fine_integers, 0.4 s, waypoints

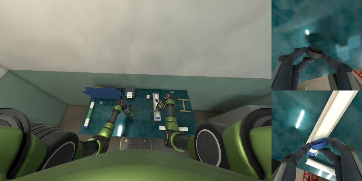R 417 -240 118, 0 1 -100, 52 -86 0, 26, tips 0 -21 148, 12 34 151, -12 8 147. L 376 75 103, 0 0 -100, -46 -89 0, 26, tips 0 22 148, 12 -34 151, -12 -8 146. Base. Camera 102 -3 1060, 51 0 -86, 0 -100 0
41729,-23964,11767,-30223,-8422,-98,2574,0,-2146,14833,1152,3433,15123,-1151,842,14682,37636,7456,10266,-30501,7365,43,2596,0,2204,14822,1151,-3357,15082,-1152,-845,14627,0,0,0

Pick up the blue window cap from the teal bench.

41747,-23940,11774,-30285,-8439,-50,1086,0,-1255,14557,1152,2076,14943,-1151,807,14668,37651,7479,10266,-30521,7368,26,1152,0,1291,14543,1152,-2001,14920,-1152,-862,14676,-3295,-6463,-2080
